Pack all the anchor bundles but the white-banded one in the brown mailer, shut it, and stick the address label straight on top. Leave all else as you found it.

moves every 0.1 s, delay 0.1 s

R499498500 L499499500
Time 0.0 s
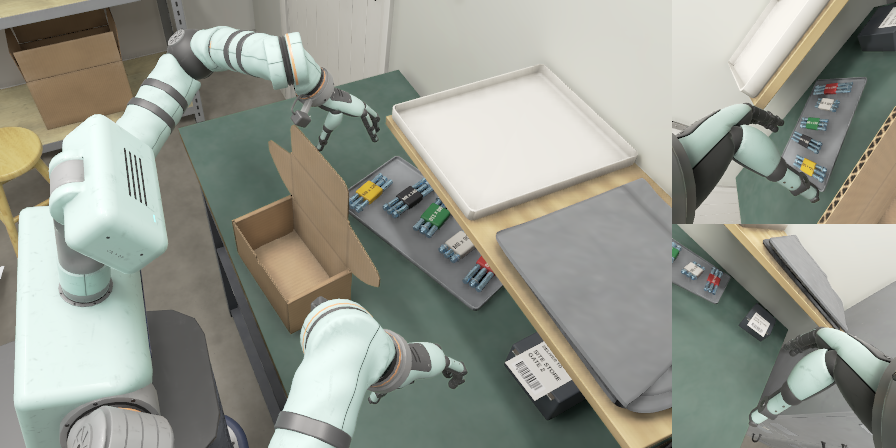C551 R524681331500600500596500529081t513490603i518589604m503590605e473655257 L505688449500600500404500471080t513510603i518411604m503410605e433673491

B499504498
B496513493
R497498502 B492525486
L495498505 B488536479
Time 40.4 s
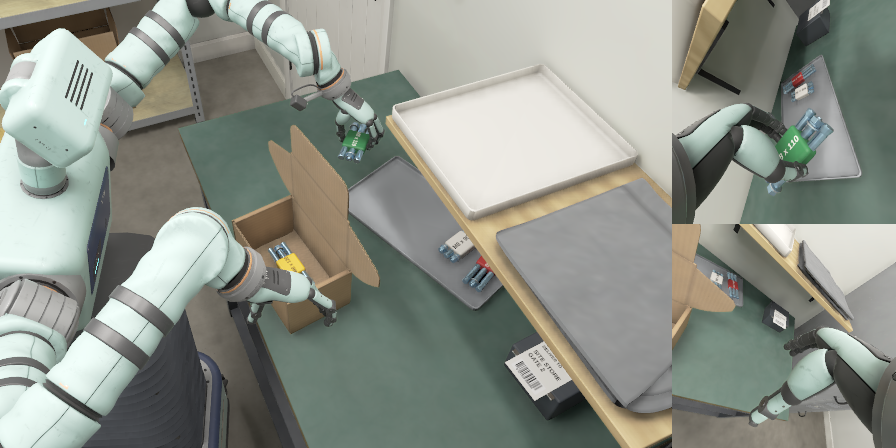C551 R485681356500600500600500507081t513490603i518589604m503590605e419654295 L510711474498600506405496530040t513487605i517435605m503434606e430662528

L454469507499491503500
L453471502500491502500
L452474497501490502500
L452479489501489503500
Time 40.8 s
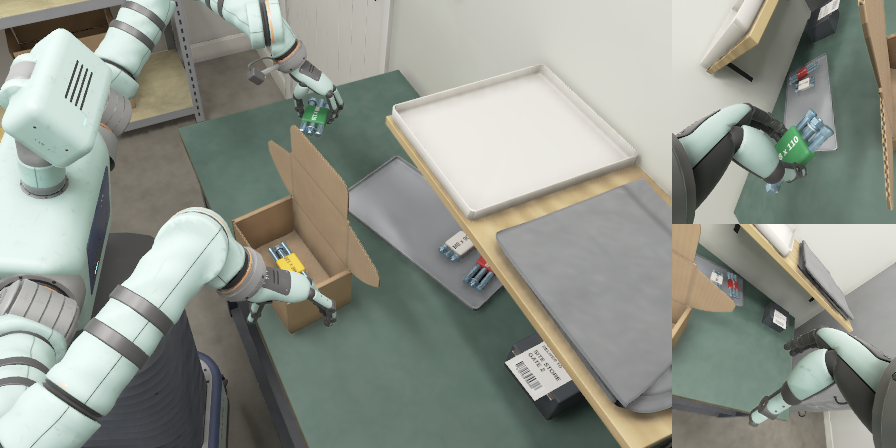C551 R485681356500600500600500507081t513490603i518589604m503590605e419654295 L487696478495600504401494515040t511487605i517435605m504434606e415657534

L453485480501488503500
L459494469502487502500
L469504459502487502500e514469471
L480512454502487502500t505465489i500523494e523466458
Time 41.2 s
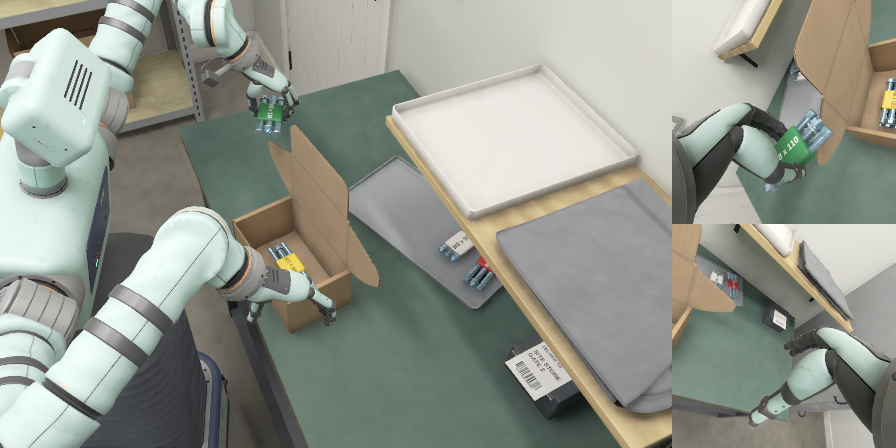C551 R485681356500600500600500507081t513490603i518589604m503590605e419654295 L468691469491600504400491496040t511487604i517435605m504434606e412650531

L489517452503487501500e530468448
L497521452503487499500
L504523454502487498500
L512525456502487498500
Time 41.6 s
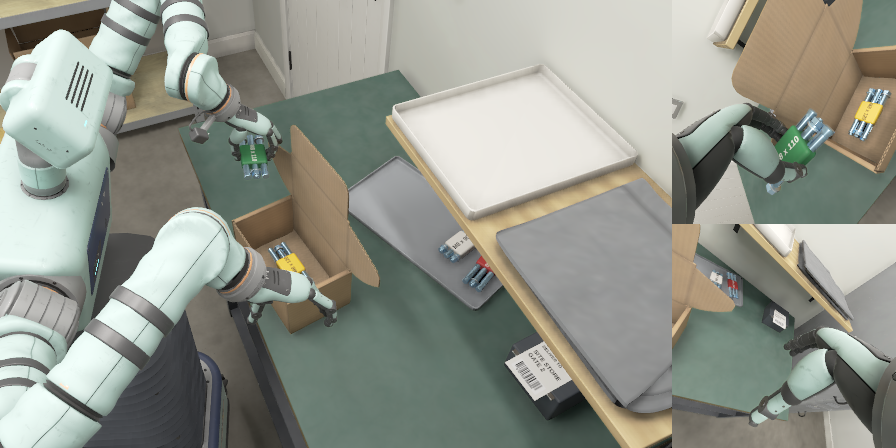C551 R485681356500600500600500507081t513490603i518589604m503590605e419655295 L463699448489599507403491476040t512488605i518435605m504434605e424636509

L519526459502487497500
L523525465502487496500
L524522472502488496500
L520516480502491497500
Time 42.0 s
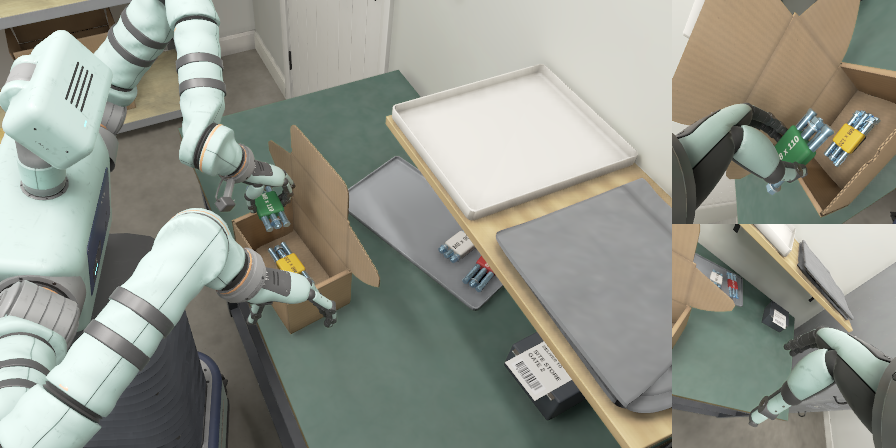C551 R485681356500600500600500507081t513490603i518589604m503590605e419655295 L471711430491599509410496456040t512488605i518435605m504434605e436633481

L513509488501495498500
L506504495500498498500
hold
L500498501
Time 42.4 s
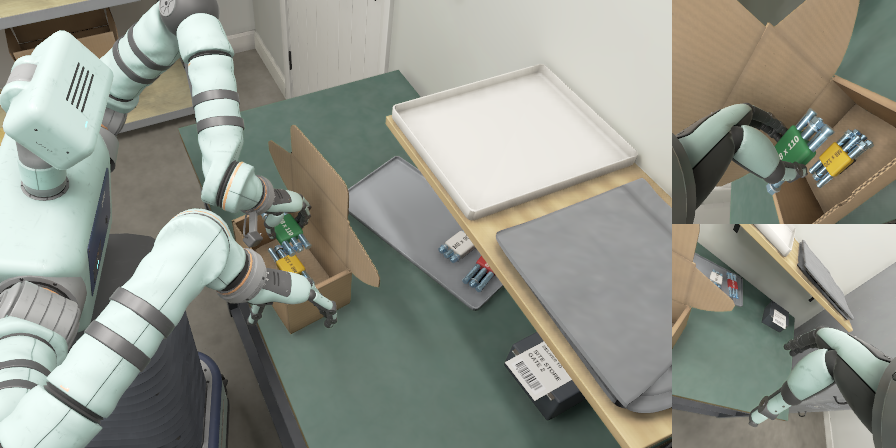C551 R485681356500600500600500507081t513490603i518589604m503590605e419655295 L478717424493599511415500447040t512488605i518435605m504434605e440637469

hold
hold
hold
hold
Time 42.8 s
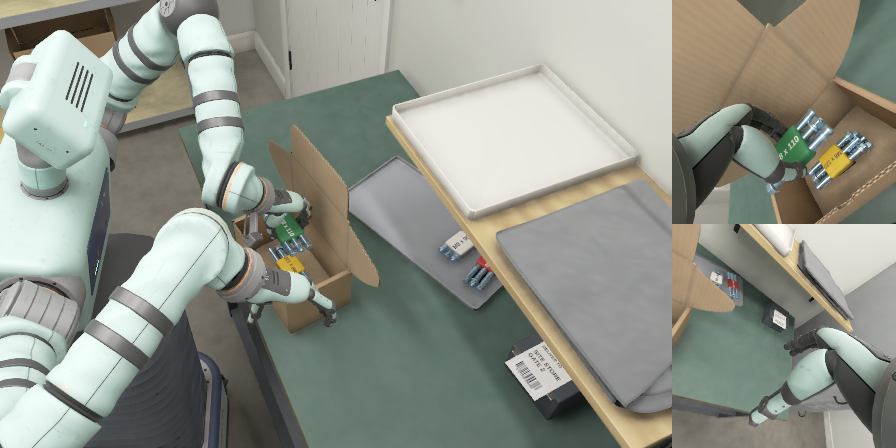C551 R485681356500600500600500507081t513490603i518589604m503590605e419655295 L479717424493599511415500447040t512488605i518435605m504434605e441637469

L499498502
L500498502
hold
hold
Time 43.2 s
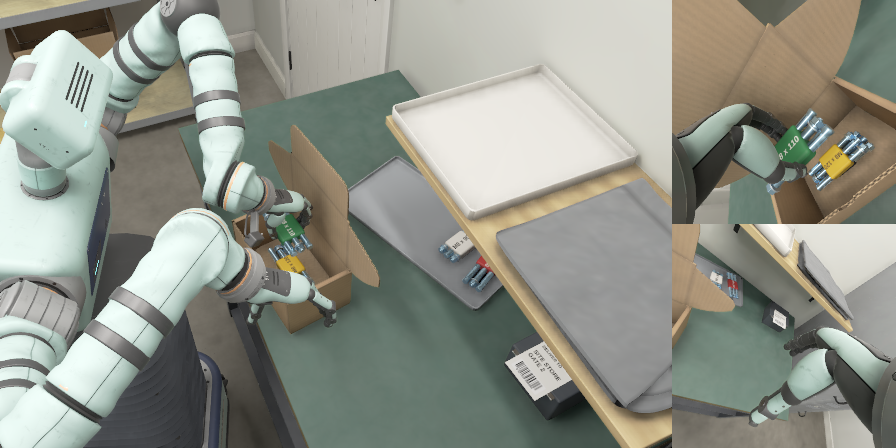C551 R485681356500600500600500507081t513490603i518589604m503590605e419655295 L479717424493599511415500447040t512488605i518435605m504434605e441637469

hold
L498508501
L498519501
L499531501e516519492
L500540501e520525490
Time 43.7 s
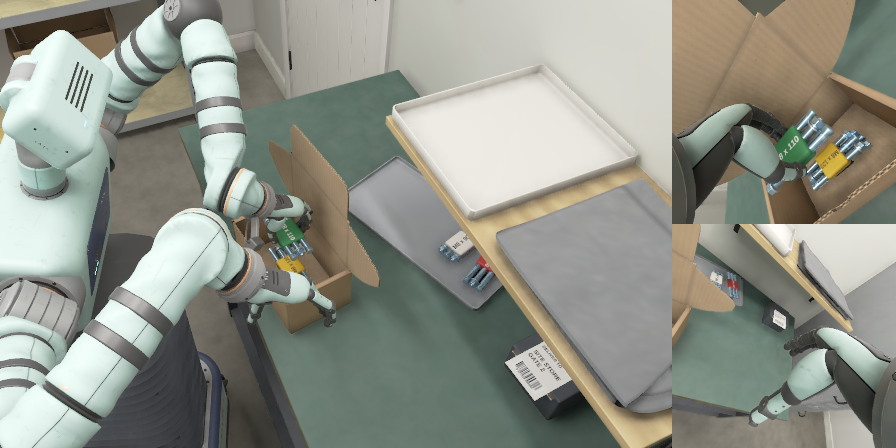C551 R485681356500600500600500507081t513490603i518589604m503590605e419655295 L479722424493599511415500447040t512488605i518435605m504434605e442639468

L500538501
L499531501
L498520501
L498510501
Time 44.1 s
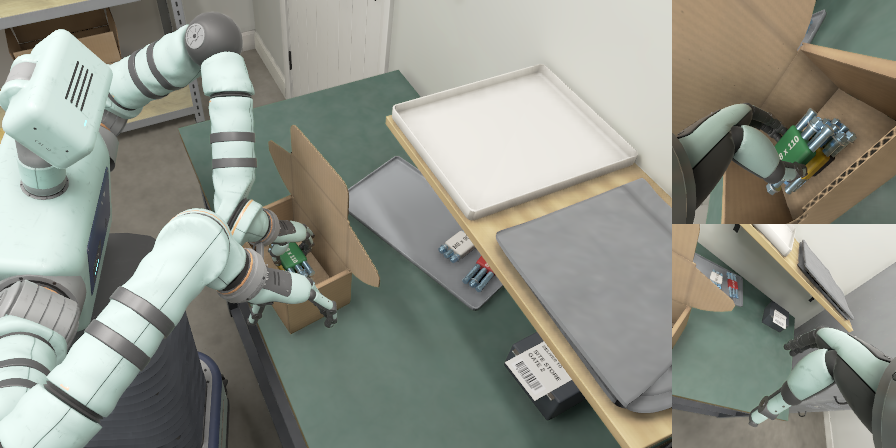C551 R485681356500600500600500507081t513490603i518589604m503590605e419654295 L479739424493599511415500447040t512488605i518435605m504434605e450648464

L498503501
Lt505465488
hold
hold
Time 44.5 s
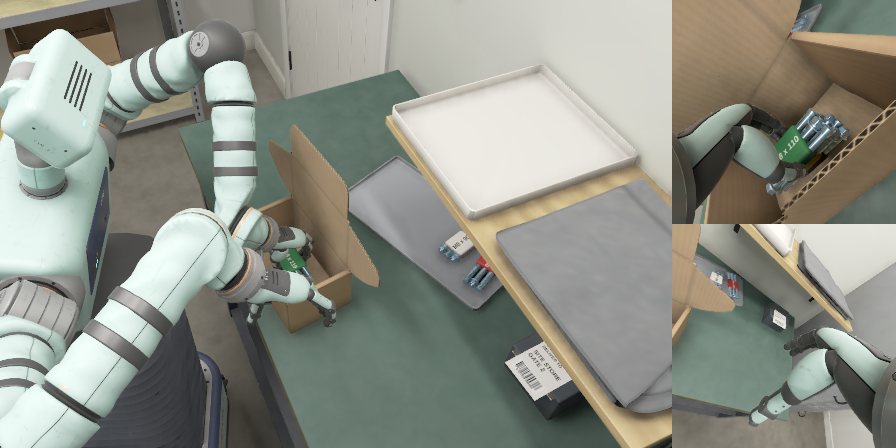C551 R485681356500600500600500507081t513490603i518589604m503590605e419654295 L479742424493599511415500447040t513488605i518435605m504434605e451650463

Lt502481497i500512498m500507499
L499499501t499500500i500501500m500500501
L499498501t499501500i500499500m500499500
Lt500501500i500498500m500498500
Lt500501500i500498500m500498500
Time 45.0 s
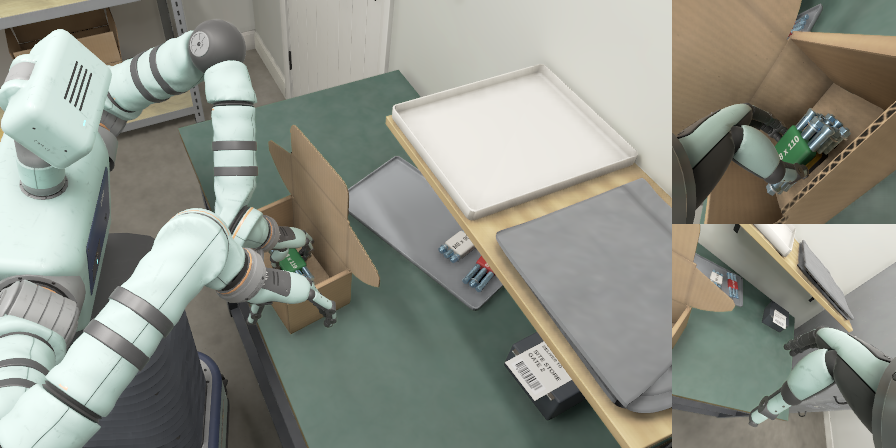C551 R485681356500600500600500507081t513490603i518589604m503590605e419654295 L479742424493599511415500447044t513490605i518434606m504433606e451650463

Lt500502500i500497500m500497500
Lt500505500i500495500m500495500
Lt500503500i500497500m500497500
L499497501t500501500i500499500m500500499
L499489501499500499500t500498500i500501500
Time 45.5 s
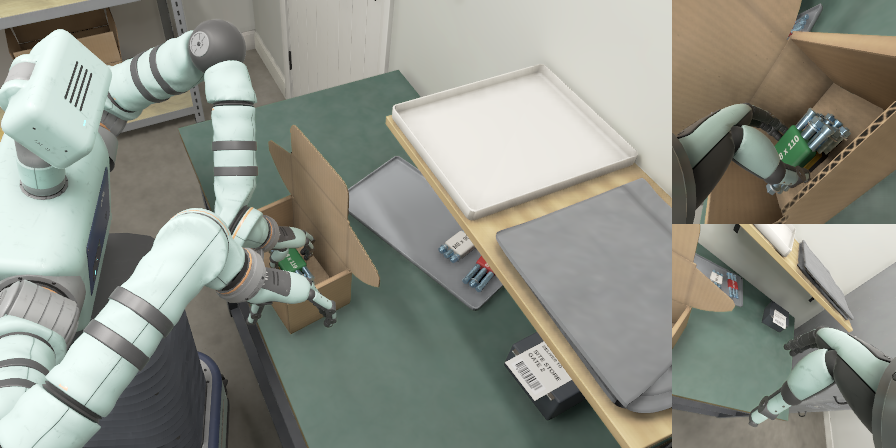C551 R485681356500600500600500507081t513490603i518589604m503590605e419654295 L479742424493599511415500447053t513494605i518429606m504428606e451650463

L499478501497500498500
L498464501495499497500
L497453503494499497500
L493449507495500497500e481476528
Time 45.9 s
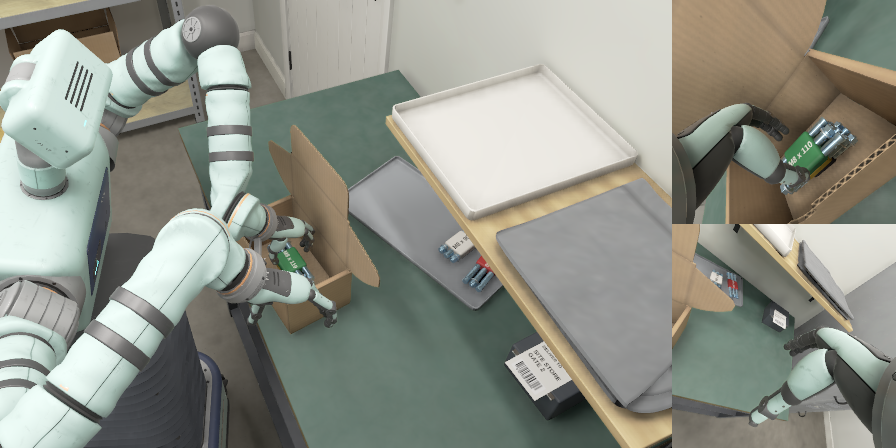C551 R485681356500600500600500507081t513490603i518589604m503590605e419654295 L479733424496600507415500447050t513492605i518429606m504430605e447644467

L487450512496500497500
L480456521497500499500
L473463529499500500500
L473465534
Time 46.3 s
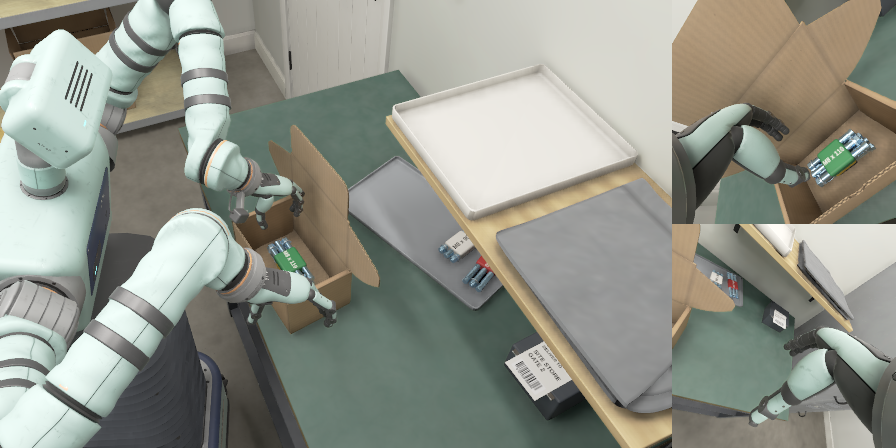C551 R485681356500600500600500507081t513490603i518589604m503590605e419654295 L474712429500600499415500447050t513492605i518429606m504430605e435633481

L477465537
L483466540e477504549
L489467542e484515552
L494471540e485517545
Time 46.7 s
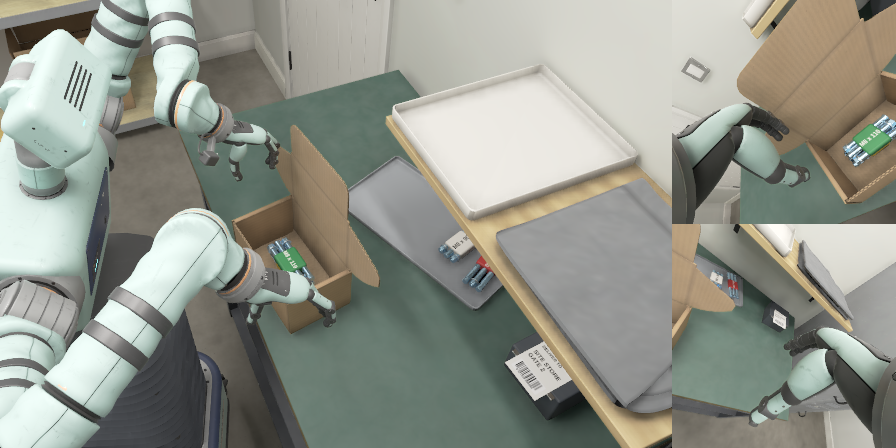C551 R485681356500600500600500507081t513490603i518589604m503590605e419655295 L463696444501600499415500447050t513492605i518429606m504430605e421629500

L496475535e487516535
L497482524e492513523
L498489514e497508512
L499494506
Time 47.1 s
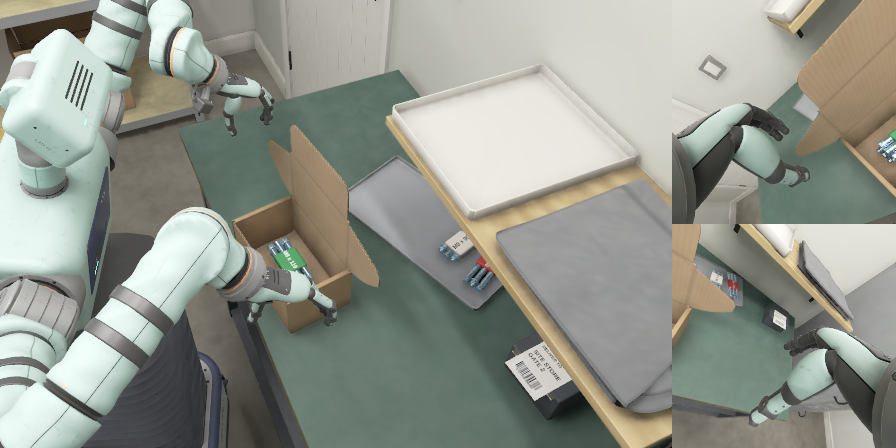C551 R485681356500600500600500507081t513490603i518589604m503590605e419655295 L461686459500600499415500447050t513492605i518429606m504430605e415636517

hold
hold
hold
L499499501
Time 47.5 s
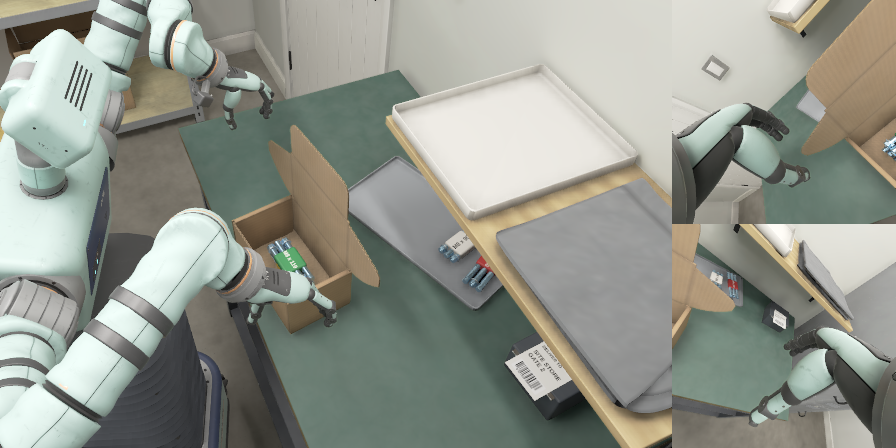C551 R485681356500600500600500507081t513490603i518589604m503590605e419654295 L461685460500600500415500447050t513492605i518429606m504430605e414636518

R498499502501500500500
R498500505504501501500
R498500510508502502500
R498501514512503502500
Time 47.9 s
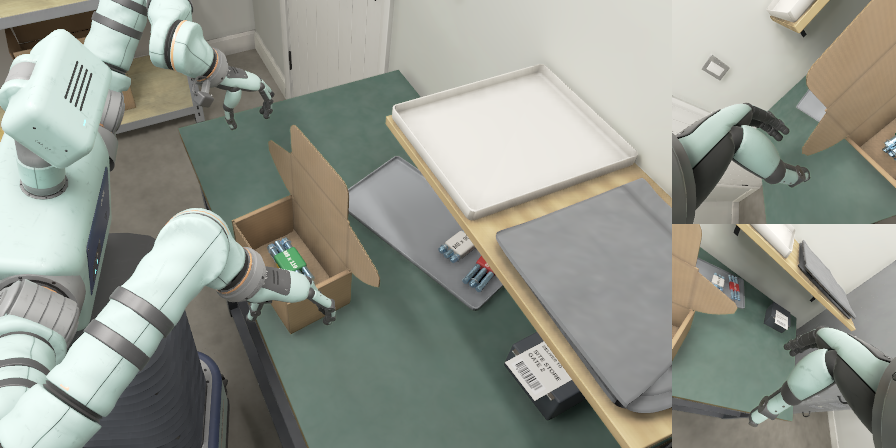C551 R485681358498600505600501506081t513490603i518589604m503590605e419655295 L461685460500600500415500447050t513492605i518429606m504430605e414636518

R497502519517504504500
R496500524522506506500
R495498528526508508500
R494495531530510511500
